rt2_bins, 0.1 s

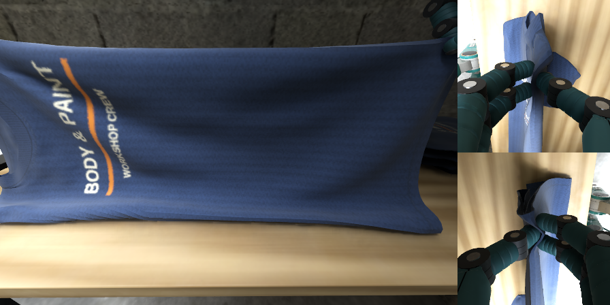R 415 -267 233, 0 0 -100, -100 -1 0, 0, tips 0 -3 145, 12 10 146, -12 10 146. L 414 343 235, -1 -1 -100, 100 1 -1, 0, tips 0 11 146, 12 -7 147, -12 -6 146. Base. Head 0 28. Camera 195 0 199, 88 0 -47, 0 -100 0

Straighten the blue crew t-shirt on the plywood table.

0 123 128 130 128 128 128 255 128 128 128 128 128 128 128 128 128 122 128 130 128 128 128 255 128 128 128 128 128 128 128 128 128 128 128 128 128 128
